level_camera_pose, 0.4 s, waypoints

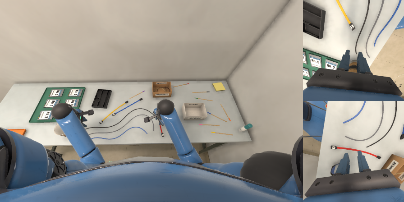R 49 706 282, -6 99 12, -54 -14 83, 27. L -409 705 263, -8 99 12, 13 13 -98, 25. Base. Camera 1596, 0 86 51, 100 0 0
R512677321494599512446486583027 L398676316492599512513513402025 B500500500

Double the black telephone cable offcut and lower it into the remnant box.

R509677329495599511499489599023
